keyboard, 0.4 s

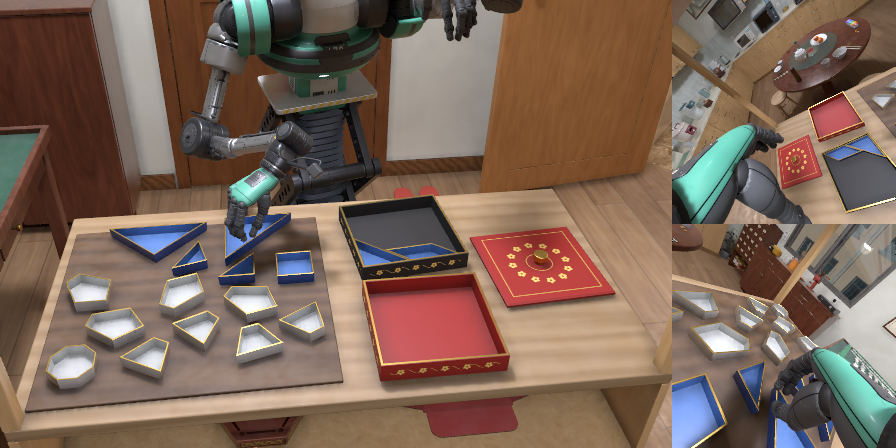R -189 882 1187, -16 98 -14, -76 -21 -62, 12, tips 15 33 125, 23 60 125, 7 61 125, -10 40 66, -22 39 60. L 202 491 1351, 0 100 0, -36 0 93, 96, tips 15 12 123, 21 -106 124, 4 -106 125, -13 -107 122, -28 -104 102. Base. Camera 965, 0 59 81, 100 0 0

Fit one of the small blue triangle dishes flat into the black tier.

R> a76 f4 s5 i1 e13 l1
